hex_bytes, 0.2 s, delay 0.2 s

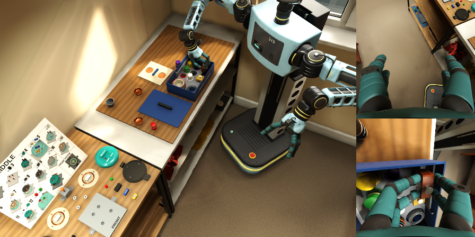R 49 1231 1243, 36 93 -12, 81 -37 -46, 22, tips 19 3 125, 19 41 131, -19 40 131, -19 2 125. L 319 1004 563, -50 79 -36, -59 0 81, 112, tips 19 66 131, 19 -66 131, -19 -66 131, -19 66 131. Base. Camera 1316, -6 82 57, 100 7 0

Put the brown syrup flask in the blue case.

7FE7FB8108097FA7F8F09800800800800800800800800800800800800800800800800800800000800800800800800800800800800800800800800800800
